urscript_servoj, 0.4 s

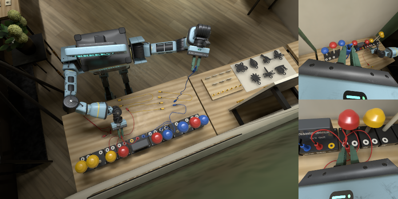R joints 122 11 -115 93 39 -70 90, 633 -25 903, 78 -5 -63, 12 -97 22, 13. L joints 151 74 -58 81 102 -98 -5, 438 496 1392, 78 -34 -53, -40 -92 -1, 13. Torso joints 409. Base. Camera 848 85 2208, -33 13 -94, 24 97 5
servoj([2.1239, 0.1833, -2.0152, 1.6238, 0.6795, -1.2269, 1.5689]) # right
rq_move(225) # right
servoj([2.6376, 1.2892, -1.0110, 1.4218, 1.7836, -1.7178, -0.0805]) # left
rq_move(225) # left
set_torso([0.409])
set_base([0.000, 0.000, 0.0000])

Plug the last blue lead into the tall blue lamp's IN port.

servoj([2.0369, 0.3002, -1.9734, 1.5349, 0.5935, -0.9893, 1.6023]) # right
rq_move(255) # right
servoj([2.6348, 1.2921, -1.0117, 1.4244, 1.7853, -1.7153, -0.0810]) # left
rq_move(255) # left
set_torso([0.410])
